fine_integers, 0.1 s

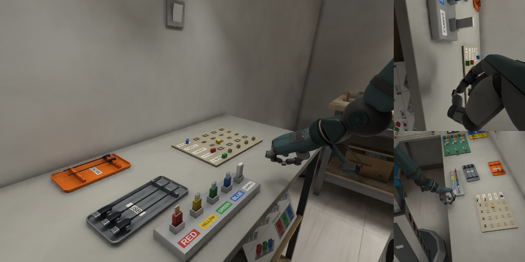R -110 -405 47, -56 -18 -81, 30 -96 0, 0, tips 18 35 106, 19 57 108, 6 44 67. Base. Camera 481 -307 328, -78 -51 -35, -56 83 5
-10998,-40462,4720,28692,4330,-9306,50,1750,3494,10603,1875,5676,10774,599,4413,6703,0,0,0

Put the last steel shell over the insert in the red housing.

-11010,-40468,5853,28695,4334,-9294,0,1744,3628,10546,1895,5525,10706,598,4420,6734,11,0,1
